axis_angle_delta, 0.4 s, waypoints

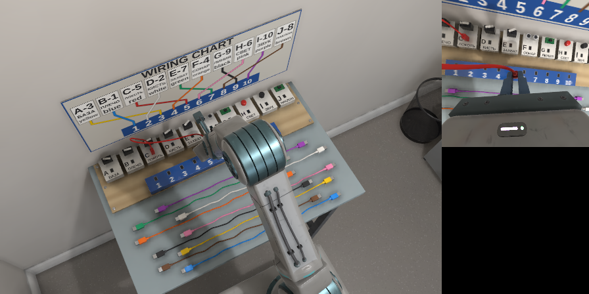R 582 1 146, 44 -6 -90, 18 -97 16, 11. Base. Camera 41 237 1358, 39 -20 -90, -44 -90 1

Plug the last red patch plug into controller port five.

position: 0.2 0.1 -5.1; rotation: 0.58 -0.61 -0.54 16.5; gripper: 0.0
base: 0.0 0.0 0.0
